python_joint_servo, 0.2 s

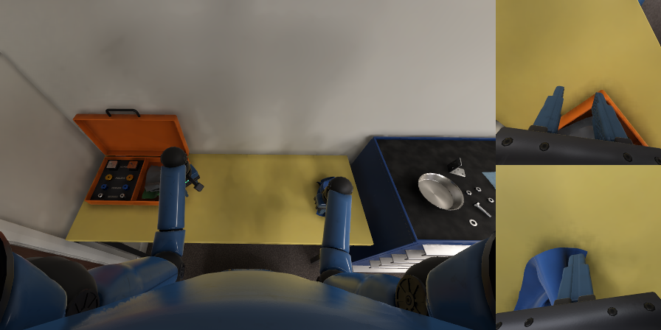R joints 17 -1 93 0 -92 -17, 416 -318 26, 0 0 -100, 0 100 0, 0. L joints 3 6 103 0 -109 37, 467 232 128, 0 -1 -100, -64 77 0, 42. Torso joints 774. Base. Head 0 57. Camera 100 0 887, 54 0 -84, 0 -100 0
right.servo_j([0.296, -0.012, 1.619, -0.001, -1.605, -0.300])
right.gripper.move(0.000)
left.servo_j([0.045, 0.107, 1.800, 0.006, -1.906, 0.652])
left.gripper.move(0.042)
torso.move(0.774)
base.move(0.000, 0.000, 0.000)
head.move(0.000, 1.001)

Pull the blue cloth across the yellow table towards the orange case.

right.servo_j([0.298, -0.013, 1.607, -0.001, -1.590, -0.302])
